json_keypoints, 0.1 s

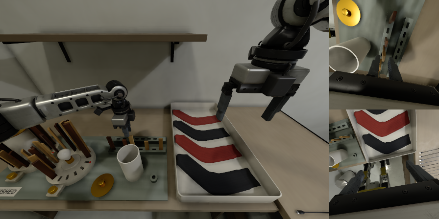R 353 -197 375, 0 0 -100, 0 -100 0, 110. L 479 179 171, 0 1 -100, 100 1 0, 22. Base. Camera 128 1 549, 82 2 -58, 2 -100 0
{"right": {"points": [353.0, -197.0, 495.0, 353.0, -131.9, 375.0, 353.0, -261.9, 375.0]}, "left": {"points": [479.5, 178.5, 291.4, 500.1, 179.6, 171.3, 458.4, 179.0, 171.4]}, "base": [0.0, 0.0, 0.000]}

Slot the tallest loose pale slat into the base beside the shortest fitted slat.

{"right": {"points": [352.7, -196.7, 495.4, 352.7, -131.7, 375.4, 352.8, -261.7, 375.4]}, "left": {"points": [480.5, 177.7, 288.4, 501.2, 177.7, 168.3, 459.4, 177.1, 168.4]}, "base": [-0.1, 0.1, 0.000]}
